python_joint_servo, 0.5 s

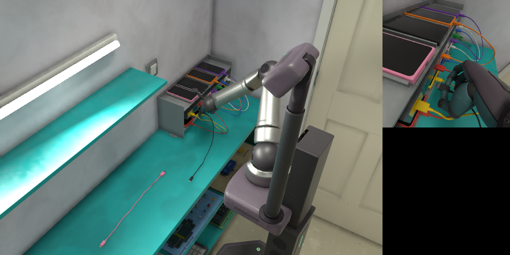R joints 60 56 46 101 62 -46 -27, 580 -299 924, 47 4 -88, 10 -100 0, 5, tips 19 32 107, 18 59 108, 6 45 63, -10 43 56, -22 42 51. Torso joints 726. Base. Camera -342 1022 2165, 46 -61 -64, -79 -61 1
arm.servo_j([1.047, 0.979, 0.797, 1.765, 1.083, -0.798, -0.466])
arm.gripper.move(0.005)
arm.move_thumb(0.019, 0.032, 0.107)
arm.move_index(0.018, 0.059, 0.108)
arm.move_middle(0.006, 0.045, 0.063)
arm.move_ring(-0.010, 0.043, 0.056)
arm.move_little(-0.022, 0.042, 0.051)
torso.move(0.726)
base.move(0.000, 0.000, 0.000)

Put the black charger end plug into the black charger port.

arm.servo_j([1.061, 0.983, 0.793, 1.711, 1.127, -0.677, -0.602])
arm.gripper.move(0.000)
arm.move_thumb(0.019, 0.037, 0.105)
arm.move_index(0.020, 0.051, 0.104)
